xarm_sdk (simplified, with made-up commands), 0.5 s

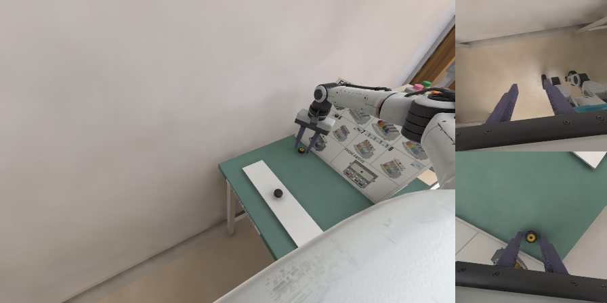R 476 -582 811, 0 0 -100, 92 39 0, 42. L 320 335 1091, 0 0 -100, 1 -100 0, 61. Base. Head -27 46. Camera 141 -37 1358, 61 -32 -72, -46 -89 0
right.set_servo_cartesian([476.2, -582.5, 810.8, -179.9, 0.0, 112.7])
right.set_gripper_position(278)
left.set_servo_cartesian([319.9, 335.2, 1090.9, 179.8, 0.1, 0.4])
left.set_gripper_position(404)
base.move(0.0, 0.0, 0.0)
head.move(-27.2, 46.3)

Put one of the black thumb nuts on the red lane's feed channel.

right.set_servo_cartesian([475.9, -583.0, 801.8, -180.0, 0.0, 112.7])
right.set_gripper_position(238)
